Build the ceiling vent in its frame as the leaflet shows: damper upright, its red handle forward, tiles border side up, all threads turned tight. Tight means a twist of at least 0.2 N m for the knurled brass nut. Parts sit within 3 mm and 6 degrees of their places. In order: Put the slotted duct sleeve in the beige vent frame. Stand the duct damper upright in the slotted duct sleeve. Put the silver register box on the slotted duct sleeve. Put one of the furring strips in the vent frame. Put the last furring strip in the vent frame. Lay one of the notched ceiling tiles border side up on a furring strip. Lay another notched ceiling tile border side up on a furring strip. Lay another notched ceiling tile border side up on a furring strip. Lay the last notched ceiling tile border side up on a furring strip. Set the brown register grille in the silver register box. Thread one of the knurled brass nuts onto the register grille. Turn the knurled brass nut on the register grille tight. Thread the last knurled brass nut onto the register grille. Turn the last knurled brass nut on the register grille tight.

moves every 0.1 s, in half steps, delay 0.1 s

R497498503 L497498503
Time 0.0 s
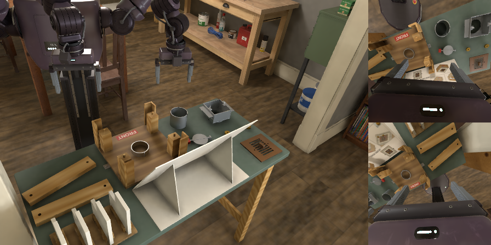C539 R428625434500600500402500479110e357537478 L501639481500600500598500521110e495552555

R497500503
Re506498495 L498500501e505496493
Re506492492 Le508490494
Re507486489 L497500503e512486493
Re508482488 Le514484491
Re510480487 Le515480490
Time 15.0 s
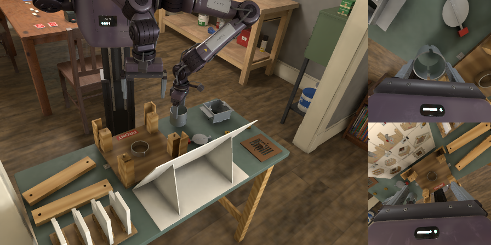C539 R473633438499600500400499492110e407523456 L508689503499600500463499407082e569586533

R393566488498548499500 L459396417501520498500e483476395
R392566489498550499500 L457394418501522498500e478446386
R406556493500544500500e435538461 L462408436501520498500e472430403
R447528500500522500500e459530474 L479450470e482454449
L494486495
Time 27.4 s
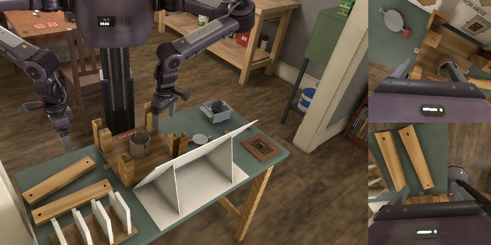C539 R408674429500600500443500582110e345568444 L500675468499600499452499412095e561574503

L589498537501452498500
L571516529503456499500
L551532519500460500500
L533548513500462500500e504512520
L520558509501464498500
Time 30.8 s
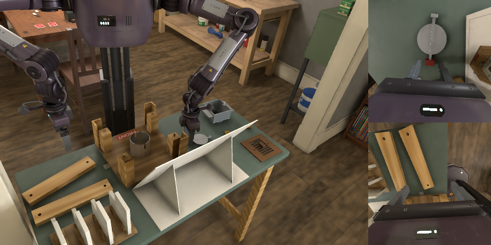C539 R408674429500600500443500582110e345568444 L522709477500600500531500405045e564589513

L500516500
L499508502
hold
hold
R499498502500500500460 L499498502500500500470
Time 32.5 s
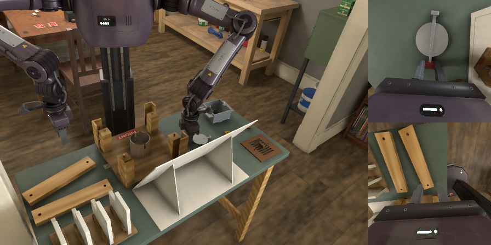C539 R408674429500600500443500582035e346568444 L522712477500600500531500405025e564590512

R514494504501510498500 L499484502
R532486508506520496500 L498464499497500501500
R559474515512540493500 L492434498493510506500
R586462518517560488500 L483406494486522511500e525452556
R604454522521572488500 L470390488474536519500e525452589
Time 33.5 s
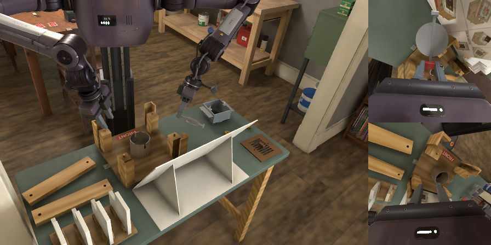C539 R453655438526594524540467586035e363572435 L504668470462586466479456412025e569577550

R584462515529556496500 L408458470450544516500
R569468513526548497500 L406478469451538515500
R552476511519536498500e524510496 L404492470452534513500
R538486509512526499500e520506496 L408498475456530510500
R524500509507514499500e518508495 L422500479463524509500
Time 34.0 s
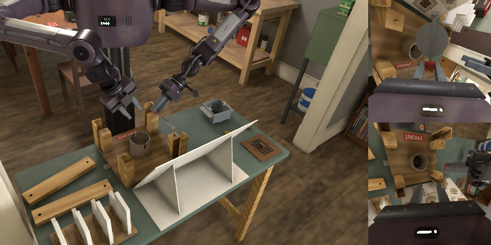C539 R471648441539587529569451554035e371576433 L480662461438561451461422452025e569581540

R515512509504506497500 L436500486470518508500
R507516508501502498500 L456500490478512505500
R503514508 L473502496488508503500
R502506505 L487500500
hold
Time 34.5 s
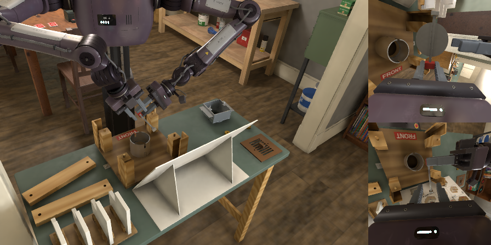C539 R474651443540587530570450551035e373578432 L469663458430550448460413470025e569585531

L497500501498500499500
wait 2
L499498502
hold
R495500502
hold
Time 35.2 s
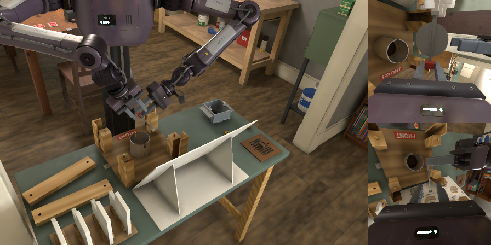C539 R474651443540587530570450552035e373578432 L470663458430549448460413471025e569585531

hold
hold
R502510505
R508522511499500502500
R514530513
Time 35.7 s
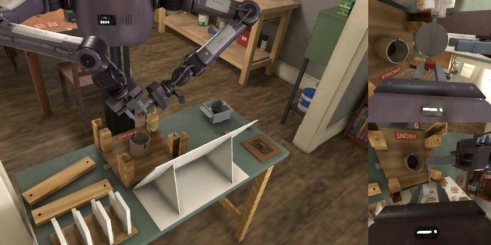C539 R474653443540587530570450552035e373578432 L469663458430549448460413471025e569585531

R514532513
R510528511
R506518507
R502508505
hold
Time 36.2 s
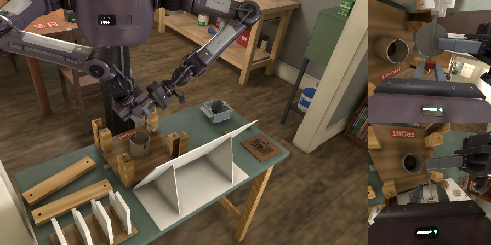C539 R478660446539587530570451552035e378583432 L470663458430549448460413471025e569585531

hold
R497498501500500500465
hold
hold
hold
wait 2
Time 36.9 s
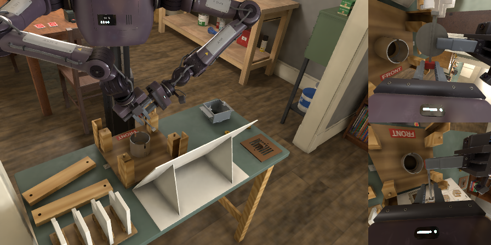C539 R478660446539587530570451552005e378583432 L470663458430549448460413471025e569585531

hold
hold
L496498503500500500535
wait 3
R497500501 L499498502
hold
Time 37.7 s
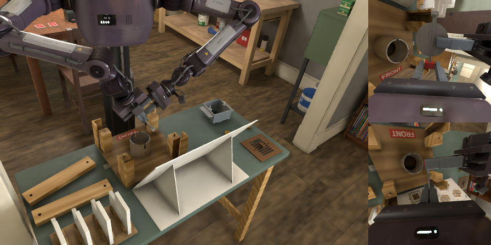C539 R478660446539587530570451552001e378583432 L469663458430549448460413471043e569585531

hold
L497500501
L504496506
L515486516
L538476531503498499500e505482573
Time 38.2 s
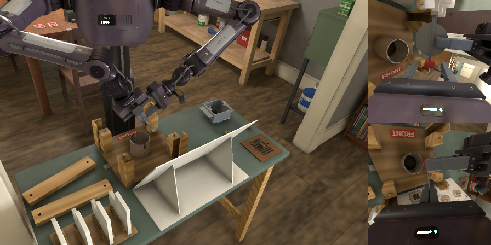C539 R478661446539587530570451552001e378583432 L471662458430549448460413471060e569584534

L565472550510494498500
R495500506496502503500 L586488567523484498500
R492508512491502509500 L597518576538472494500
R487522523485500522500e547482493 L600542578550464492500
R480534533477500535500 L602550579556462493500
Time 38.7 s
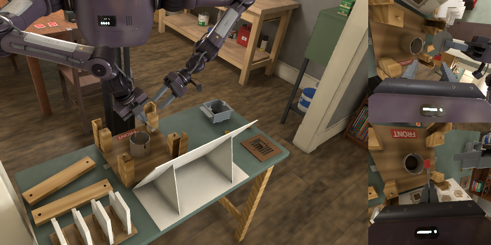C539 R477662447537589527572455553001e379583432 L489660473438560449463421452060e566576562

R478538534471500539500 L606552581555460491500
R478536532471500537500 L608552581552456487500e475480548
R481532526477500529500 L605550582551454486500e480488539
R486532520484500521500 L602548583547452484500
R490536513491500514500e552492511 L604548584542448482500
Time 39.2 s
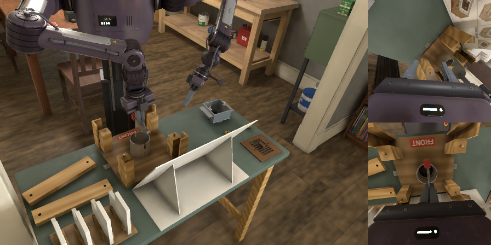C539 R472672456504600503581495559001e404579433 L521675497464588468491463408060e557569580

R494538504e530496507 L605548582539446478500
R496534500e514506504 L600542578537450478500
R497534501e507516503 L590538571532454480500
R497530501 L577534562526460481500
R499520502 L562526551522468486500
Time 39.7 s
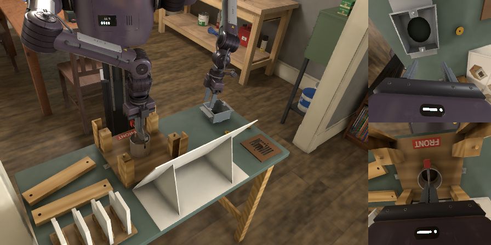C539 R471682456500600500581500559001e409580435 L546686517490599488529491405060e555568582

R499512502 L544516538516476490500
L527510523511486492500
L512504512505492494500
L502500505
hold
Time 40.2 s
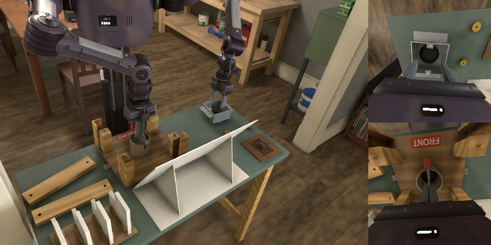C539 R472685456500600500581500559001e409582435 L557691526500600500547500412060e557568579

R496498503
hold
hold
hold
L496498500
hold
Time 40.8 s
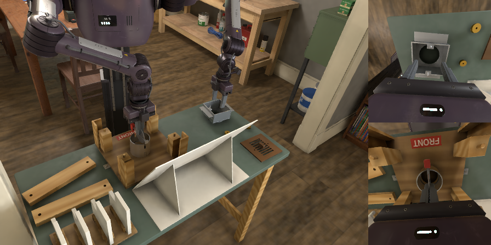C539 R471685457500600500581500559001e409582435 L557691526500600500548500412060e557568579

hold
hold
R497504501 L499498502500500500540
R497510501 L499498502500500500540
R497512501 L497500501500500500540
R499512502 L497500501500500500540
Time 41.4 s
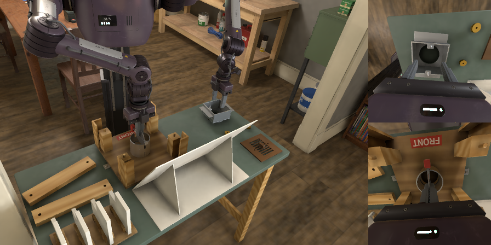C539 R471687456500600500581500559001e409583435 L557691526500600500548500412065e557568579

L497498501500500500538
hold
R496498503
hold
hold
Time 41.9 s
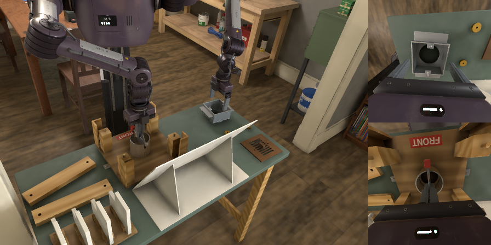C539 R471688457500600500581500559001e410584435 L557691526500600500548500412109e557568579

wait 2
R497500501
R497502501
R497504501500502500500
R497506501
R497508501
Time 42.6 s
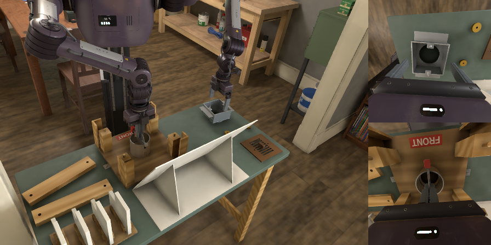C539 R471689456500600500581500558001e410585435 L557691526500600500548500412110e557568579

R497508501
R497508501
R496508503
R498508504
R499508502
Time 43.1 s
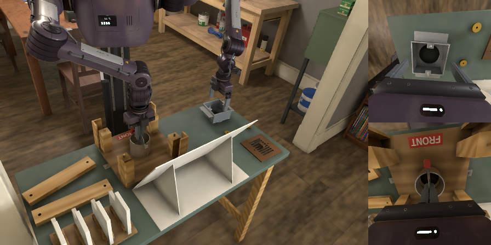C539 R471692457500600500581500558001e410586436 L557691526500600500548500412110e557568579

R497508501
R497508501
R497508501
R497508501
R497506501
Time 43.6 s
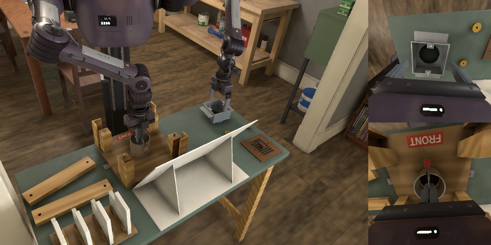C539 R471695457500600500581500558001e411588436 L557691526500600500548500412110e557568579

hold
hold
L498512504
L499526506
L500536504
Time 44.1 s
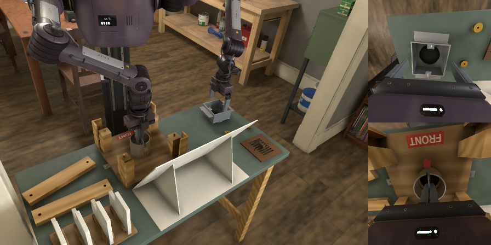C539 R471695457500600500581500558001e411588436 L557693526500600500548500412110e558568578

L499540502
L497532501
L496518503
L496506503
L497500501
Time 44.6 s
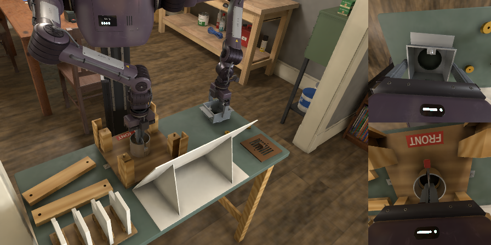C539 R471695457500600500581500558001e411588436 L557701527500600500548500412110e561571572

hold
hold
R497500501500500500535 L497498501501498498480
hold
hold
hold
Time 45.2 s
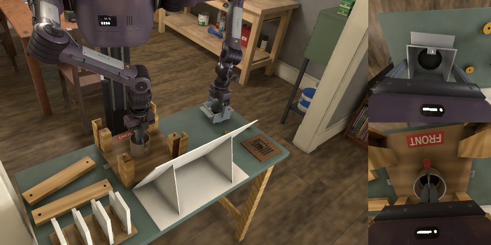C539 R471695457500600500581500558001e411588436 L557702527500600501548500413110e562571571

hold
hold
R499498502
hold
hold
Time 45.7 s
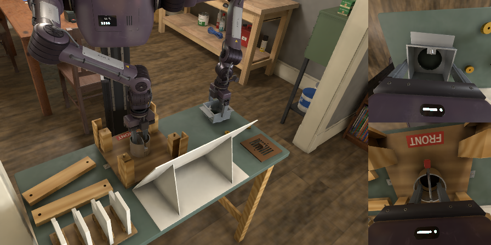C539 R471695457500600500581500558036e411588436 L557701527500600500548500413102e562571572

hold
R497496501 L497496501
R497482501 L497484501
R497464501 L496468500500504500500
R494440495500502500500 L483456490498516499500e485494526
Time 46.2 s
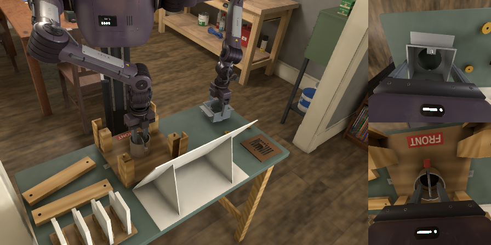C539 R471691457500600500581500558036e410586436 L557698526500600501547500412102e560570574

R488422488500508500500 L466448478498532499500
R473430463500526500500 L444450458500554500500
R458448434500542500500 L425454443502574501500
R446460413500554500500e431474487 L415454431500584500500
R438468400500564500500e426478492 L411454430500588500500
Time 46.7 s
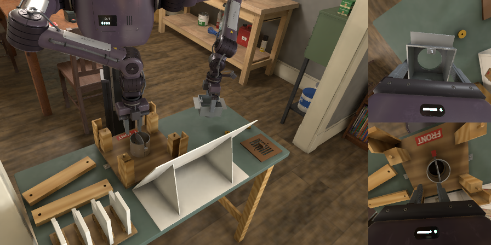C539 R465675446500600500593500537036e400578432 L544687516500600500501500400102e561570573

R435478399500570500500 L410452433500590500500
R436492401500574500500 L412452434499590502500
R443516414500572500500 L412456434499588502500
R452540429497566501500 L410460433500588500500e511530353
R463558443497560501500 L410468429500588500500e497518337
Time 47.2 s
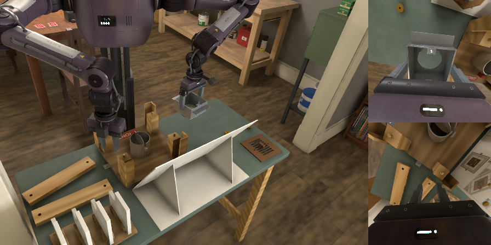C539 R448676417500600500594500465036e381579431 L517673494500600500418500442102e570581539

R472570456500556500500 L406476427500588500500e477500328
R476580467500552500500 L401484429500590500500e458474326
R478580472498548499500 L403488428499588502500e435456341
R482568478498540499500e514540507 L405490429499586502500e421450357
R485550484498530499500e516530508 L408490433498584499500e414464387
